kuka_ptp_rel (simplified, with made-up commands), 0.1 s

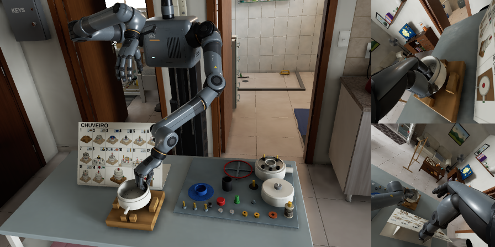R joints 92 48 -59 104 -112 94 -108, 505 24 1351, 0 0 -100, 100 0 0, 96, tips 17 -13 122, 29 106 123, 6 107 125, -18 107 121. L joints 43 26 -50 60 53 -35 -3, 699 106 942, 6 -5 -100, -81 58 -8, 1, tips 16 -39 123, 24 -58 125, 6 -54 124, -13 -56 121. Torso joints 866. Camera 1480 639 1717, -81 -34 -48, -34 94 -8

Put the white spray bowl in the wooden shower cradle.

L: PTP_REL {A1 0.35, A2 -0.54, A3 -0.22, A4 -0.93, A5 -0.19, A6 -0.18, A7 0.19}
L: GRIP(0.0)
